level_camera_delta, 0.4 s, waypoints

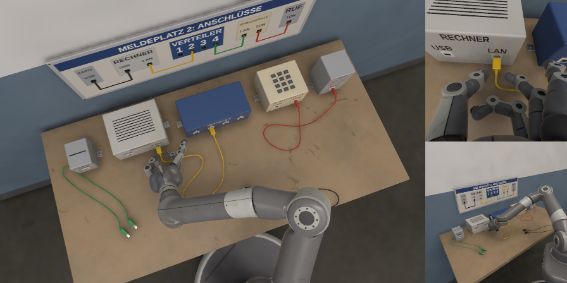R -180 1157 225, -25 65 72, 94 0 33, 29, tips 0 -26 181, 30 98 176, 0 27 178, -30 -25 119. Base. Camera 2025, 1 97 24, 100 -1 0

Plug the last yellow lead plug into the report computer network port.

R500500500500500500481t500509495i500500500m500488501r500500501 B500500500
